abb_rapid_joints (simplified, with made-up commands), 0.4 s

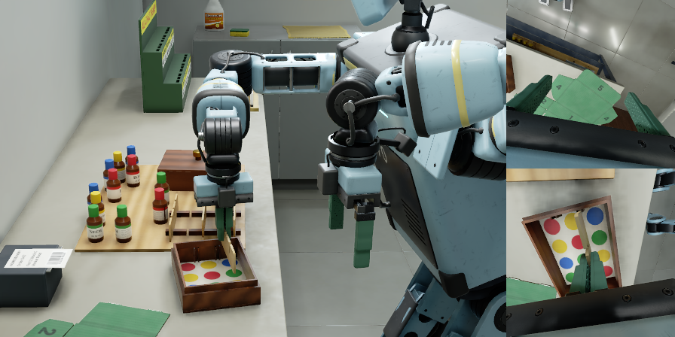R joints 109 16 -98 100 89 -82 -8, 435 -14 99, 0 0 -100, -100 -4 0, 3. L joints 30 126 -3 127 124 -76 29, 313 399 283, 0 0 -100, 0 100 0, 110. Torso joints 463. Base. Camera 617 1297 761, -17 -92 -37, -98 18 0
T_ROB_R: MoveAbsJ [109.5,15.8,-97.6,99.5,88.7,-82.4,-8.2], v10, fine, tool0;
T_ROB_R: g_MoveTo 2.8;
T_ROB_L: MoveAbsJ [30.3,126.1,-3.3,127.5,124.2,-76.2,28.6], v10, fine, tool0;
T_ROB_L: g_MoveTo 110.0;
Set_torso [462.8];
Set_base [0.0,0.0,0.0];

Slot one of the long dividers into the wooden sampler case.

T_ROB_R: MoveAbsJ [107.9,15.7,-98.2,98.2,87.7,-81.3,-9.3], v40, fine, tool0;
T_ROB_R: g_MoveTo 0.0;
T_ROB_L: MoveAbsJ [30.4,126.0,-3.4,127.5,124.2,-76.2,28.6], v10, fine, tool0;
